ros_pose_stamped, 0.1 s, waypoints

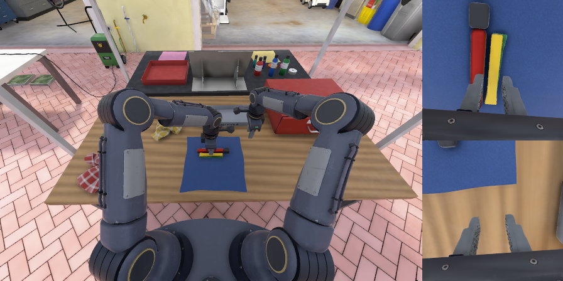R 576 -201 88, 0 0 -100, 100 0 0, 35. L 492 -1 55, 0 0 -100, -100 0 0, 25. Base. Head 0 52. Camera 49 -1 693, 62 0 -78, 0 -100 0
right_pose: {position: {x: 0.5762, y: -0.2012, z: 0.0879}, orientation: {x: 0.707, y: 0.708, z: 0.000, w: 0.002}}
right_gripper: {position: 0.0345}
left_pose: {position: {x: 0.4924, y: -0.0011, z: 0.0548}, orientation: {x: 0.708, y: -0.706, z: 0.003, w: 0.000}}
left_gripper: {position: 0.0255}
base: {forward: 0.0000, left: 0.0000, turn_left: 0.000}
head: {pan: -0.001, tilt: 0.900}

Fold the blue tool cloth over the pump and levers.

right_pose: {position: {x: 0.5854, y: -0.1792, z: 0.0816}, orientation: {x: 0.704, y: 0.710, z: 0.000, w: -0.002}}
right_gripper: {position: 0.0323}
left_pose: {position: {x: 0.5054, y: 0.0127, z: 0.0610}, orientation: {x: 0.711, y: -0.703, z: 0.002, w: 0.000}}
left_gripper: {position: 0.0285}
base: {forward: 0.0000, left: 0.0007, turn_left: 0.000}
head: {pan: 0.005, tilt: 0.898}
